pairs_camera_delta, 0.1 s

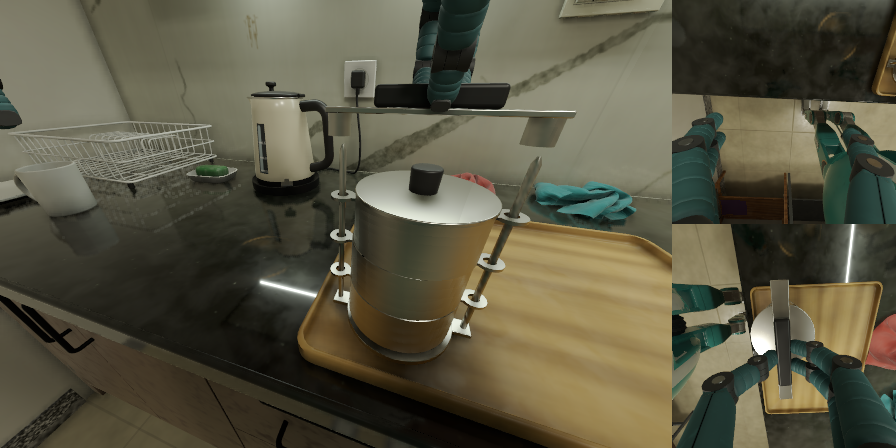R 70 -91 144, 1 86 51, 31 -49 82, 9, tips 0 -14 145, 12 13 146, -12 13 147. L -276 -83 151, 0 86 50, 95 15 -26, 126, tips 0 75 145, 12 -74 147, -12 -74 147. Base. Head 18 30. Camera 1069, 0 -86 -50

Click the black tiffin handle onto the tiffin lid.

R: position x=+1 y=+2 z=+0 grip=-9 thumb thumb_x=+0 thumb_y=+32 thumb_z=-20 index index_x=+0 index_y=-28 index_z=-15 middle middle_x=+0 middle_y=-29 middle_z=-16 | base forward=+0 left=+0 turn_left=+0.0
